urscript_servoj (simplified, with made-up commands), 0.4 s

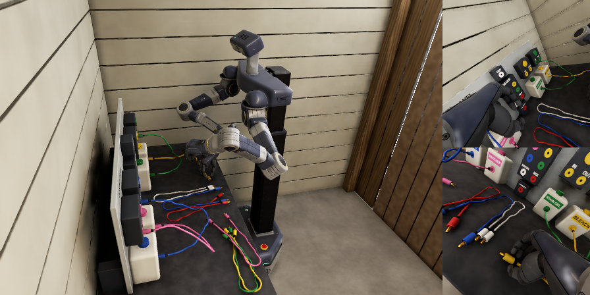R joints -9 64 -113 106 18 -88 120, 286 123 22, 1 16 -99, 98 20 4, 22, tips 15 28 124, 23 66 125, 7 65 125, -10 40 67, -21 39 60. L joints 86 73 -45 80 111 -98 -37, 409 429 334, 13 -33 -94, -76 58 -31, 23, tips 15 -28 124, 24 -66 125, 6 -66 125, -9 -40 66, -21 -39 59. Torso joints 600. Base. Camera 580 1482 1014, -22 -83 -51, -97 25 2
right: servoj([-0.1592, 1.1121, -1.9672, 1.8442, 0.3210, -1.5301, 2.0998])
right: rq_move(196)
right: set_thumb([0.015, 0.028, 0.124])
right: set_index([0.023, 0.066, 0.125])
right: set_middle([0.007, 0.065, 0.125])
right: set_ring([-0.010, 0.040, 0.067])
right: set_little([-0.021, 0.039, 0.060])
left: servoj([1.4964, 1.2758, -0.7807, 1.3948, 1.9397, -1.7125, -0.6436])
left: rq_move(193)
left: set_thumb([0.015, -0.028, 0.124])
left: set_index([0.024, -0.066, 0.125])
left: set_middle([0.006, -0.066, 0.125])
left: set_ring([-0.009, -0.040, 0.066])
left: set_little([-0.021, -0.039, 0.059])
set_torso([0.600])
set_base([0.000, 0.000, 0.0000])

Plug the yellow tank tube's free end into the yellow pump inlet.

right: servoj([-0.1625, 1.0979, -1.9767, 1.8217, 0.3051, -1.5139, 2.1038])
right: set_index([0.023, 0.065, 0.125])
right: set_middle([0.007, 0.066, 0.125])
right: set_ring([-0.010, 0.040, 0.066])
right: set_little([-0.021, 0.038, 0.060])
left: set_index([0.024, -0.065, 0.125])
left: set_ring([-0.010, -0.040, 0.065])
